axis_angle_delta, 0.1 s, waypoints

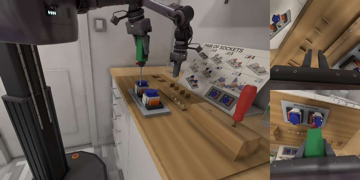R 425 120 239, 24 24 -94, -71 71 0, 42. L 596 257 106, 0 0 -100, -45 -89 0, 17. Base. Camera 512 -476 317, -17 90 -41, 98 21 5

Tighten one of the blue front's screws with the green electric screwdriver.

right position: 0.0 0.0 -0.8; rotation: 0.43 0.53 -0.73 0.6; gripper: 3.2
left position: 0.1 0.0 0.0; rotation: -0.79 -0.07 -0.60 0.4
base: 0.0 0.0 0.0
